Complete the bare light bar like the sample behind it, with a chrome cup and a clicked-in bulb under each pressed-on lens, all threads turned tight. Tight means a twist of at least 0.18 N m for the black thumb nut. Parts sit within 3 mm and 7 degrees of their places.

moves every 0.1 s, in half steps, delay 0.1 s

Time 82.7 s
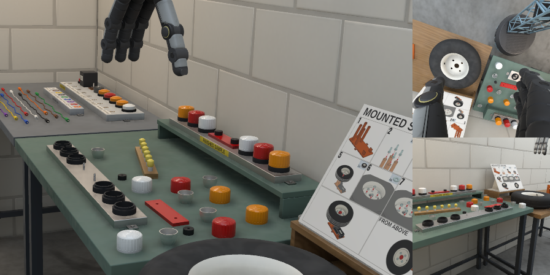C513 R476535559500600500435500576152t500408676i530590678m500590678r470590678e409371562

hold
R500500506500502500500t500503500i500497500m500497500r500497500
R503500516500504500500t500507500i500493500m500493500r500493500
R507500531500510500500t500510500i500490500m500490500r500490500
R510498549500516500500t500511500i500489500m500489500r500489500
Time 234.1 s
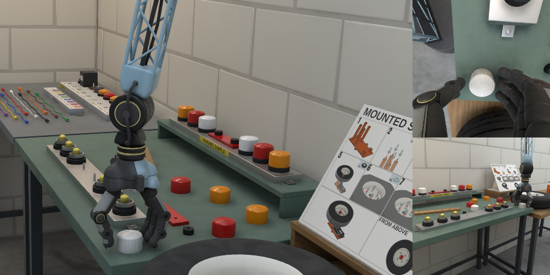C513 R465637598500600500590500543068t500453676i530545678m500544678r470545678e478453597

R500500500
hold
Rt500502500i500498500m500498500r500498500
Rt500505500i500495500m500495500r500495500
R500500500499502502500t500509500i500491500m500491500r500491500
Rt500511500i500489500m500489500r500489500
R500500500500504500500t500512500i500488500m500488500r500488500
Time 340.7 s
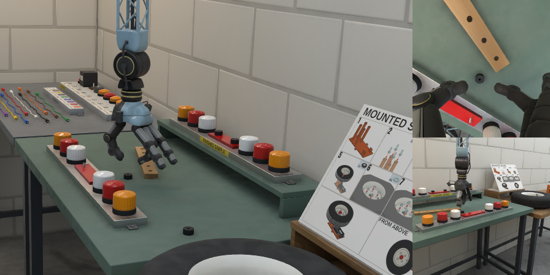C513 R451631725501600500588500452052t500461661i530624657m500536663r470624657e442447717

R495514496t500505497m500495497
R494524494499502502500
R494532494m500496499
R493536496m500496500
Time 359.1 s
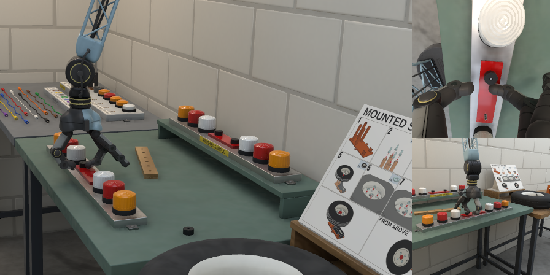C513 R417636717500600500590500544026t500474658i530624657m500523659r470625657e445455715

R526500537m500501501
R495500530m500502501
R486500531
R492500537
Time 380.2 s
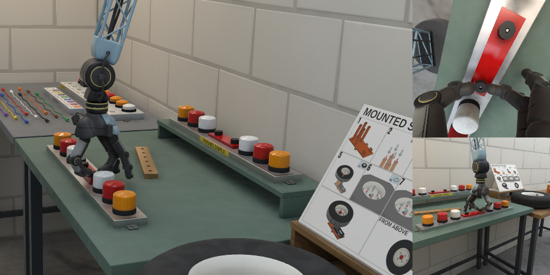C513 R429635699498600499573502568021t500476657i530594676m500520660r470595677e454453705

R501500498500532500500
R500500500502534501500
R500500500502532501500
R501500498500520500500
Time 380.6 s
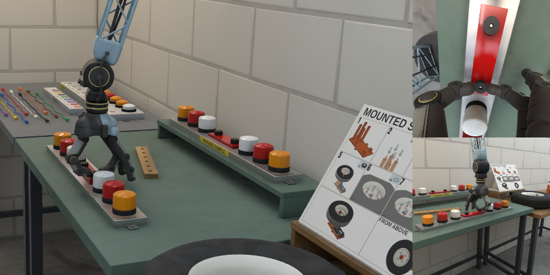C513 R429635699498600499587502549021t500476657i530594676m500520660r470595677e457454701

hold
hold
hold
Rt500503499
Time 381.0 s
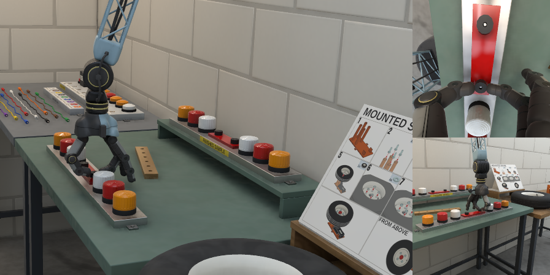C513 R429635699498600499590502544021t500476657i530594676m500520660r470595677e458454699

R500498500500502500500t500501500m500498500
Rt500499500m500501500
R500500500500502500500
R500500500500504500500t500499500
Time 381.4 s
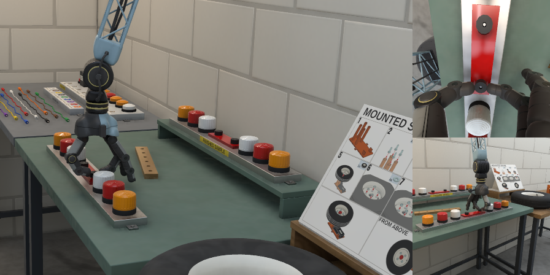C513 R429635699498600499590502543023t500475658i530594676m500521660r470595677e458454699

Rt500499500m500501500
R500500500500502500500t500498500i500502499m500502500r500502499
R497500501m500502500
R482502505501498498500
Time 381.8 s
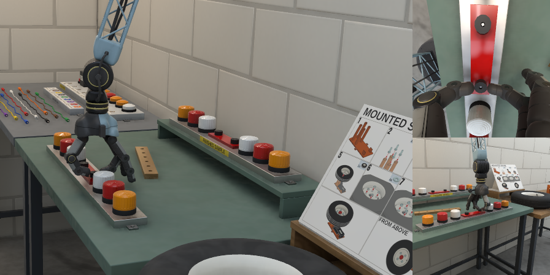C513 R429635699498600499591502541025t500474658i530595676m500522660r470595676e458454699

R469504507501494496500t500499500i500512494m500501500r500513493
R482504498501494496500t500501500i500514493r500516491
R503502484i500513493
R511502472t500501500i500508495m500496499
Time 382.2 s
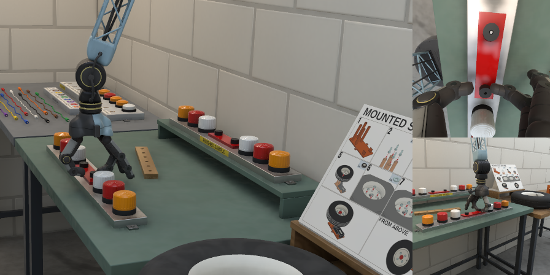C513 R426636699501600500590499544031t500473658i530606670m500528661r470608670e457455701

R506500466m500495498
R499500462m500493498
R497500468
R520500498m500492497
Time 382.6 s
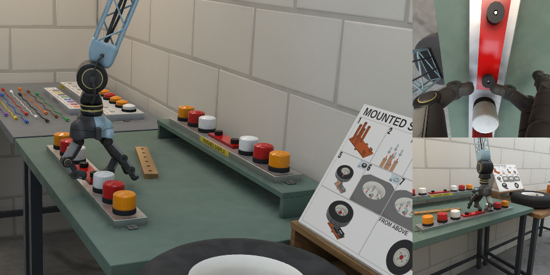C513 R428636693500600500590500544030t500474657i530612667m500527661r470612667e461456696

R543500530m500495498
R526500537i500506496m500501500r500506496
R495500530i500508494m500503501r500509493e488494519
R486500531i500508494r500508493e485500522
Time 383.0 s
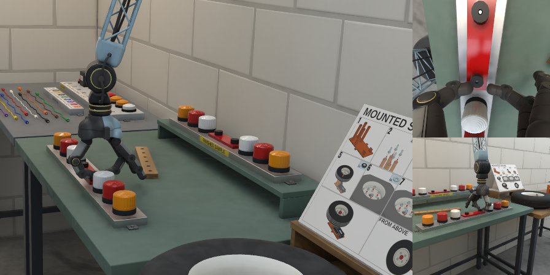C513 R432636697500600500590500544026t500472658i530614665m500521659r470615665e460454697

R492500537i500505496m500502501r500505496
R501500542t500504499i500503498
R503500537
R484500499t500506498
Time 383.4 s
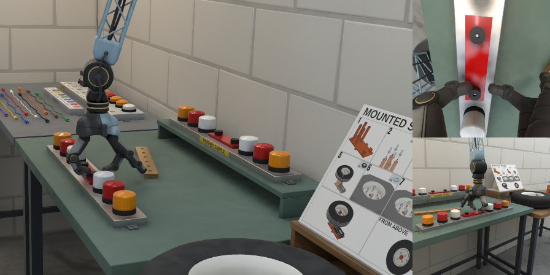C513 R430636705500600500590500544030t500471659i530621660m500524660r470622660e456454703

R461500463
R474500456t500501499i500501500r500500499
R503500470t500499500i500502498r500502498
R511502470
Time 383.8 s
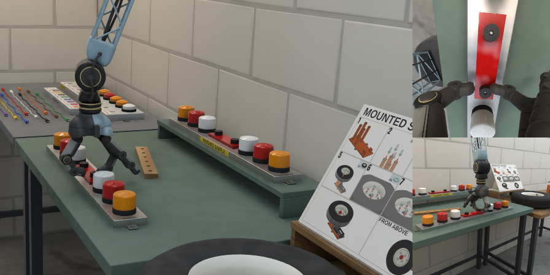C513 R426636699501600500590499544030t500475657i530623659m500528661r470621660e457456701

R506502466i500502498m500495499
R499500462m500494498
R499500468m500493498
R521500498m500493498
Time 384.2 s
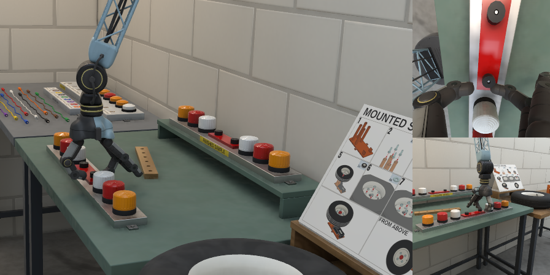C513 R428636693500600500590500544030t500474657i530621660m500527661r470624658e461456695

R543500530
R526500537m500501500
R495500530i500504496r500501499
R485500533t500501500
